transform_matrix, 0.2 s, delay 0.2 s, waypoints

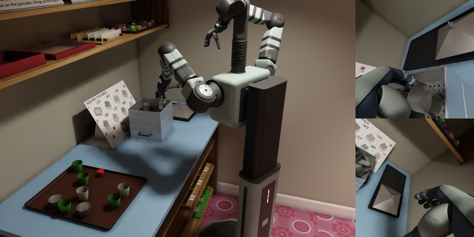R 401 -205 517, -1 0 -100, 100 0 -1, 81, tips 13 -10 103, 18 89 104, 3 90 105, -11 90 102. L 600 13 186, 1 1 -100, -96 29 -1, 49, tips 12 -8 105, 20 -69 106, 5 -69 105, -9 -34 54. Base. Camera -771 1059 863, 69 -59 -42, -66 -75 -3
right matrix: 0.000 1.000 -0.010 0.401 1.000 0.000 0.005 -0.205 0.005 -0.010 -1.000 0.517; gripper: 0.081; thumb: 0.013 -0.010 0.103; index: 0.018 0.089 0.104; middle: 0.003 0.090 0.105; ring: -0.011 0.090 0.102
left matrix: -0.290 -0.957 0.010 0.600 -0.957 0.291 0.006 0.013 -0.009 -0.008 -1.000 0.186; gripper: 0.049; thumb: 0.012 -0.008 0.105; index: 0.020 -0.069 0.106; middle: 0.005 -0.069 0.105; ring: -0.009 -0.034 0.054
base: 0.000 0.000 0.000

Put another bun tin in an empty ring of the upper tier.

right matrix: 0.000 1.000 -0.001 0.401 1.000 0.000 -0.001 -0.204 -0.001 -0.001 -1.000 0.517
left matrix: -0.278 -0.960 0.006 0.600 -0.960 0.278 0.006 0.016 -0.007 -0.004 -1.000 0.186; gripper: 0.046; thumb: 0.012 -0.010 0.105; index: 0.019 -0.069 0.106; middle: 0.005 -0.068 0.106
base: 0.000 0.000 0.001
